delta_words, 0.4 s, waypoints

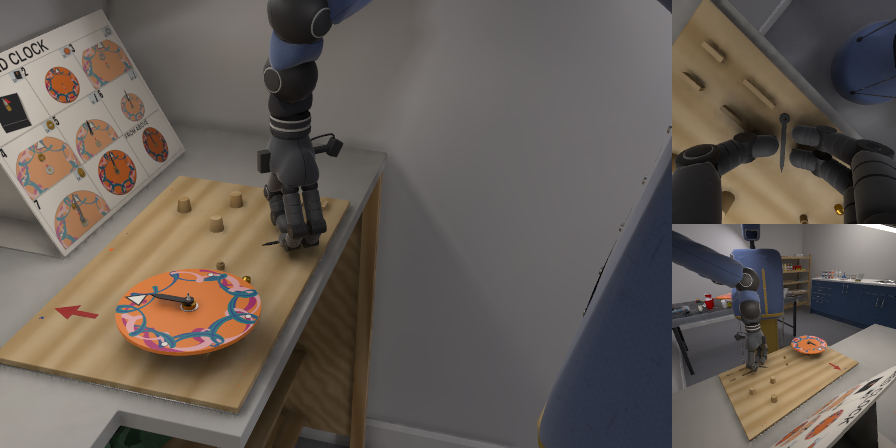R -53 615 1059, 0 100 -1, 43 -1 -90, 13, tips 0 -18 158, 15 18 159, -15 17 159. Base. Camera 631, 2 49 87, 100 -3 0

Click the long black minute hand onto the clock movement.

R down 3 tipaway 0 close 10t500505501i500494501m500493501 B500500500
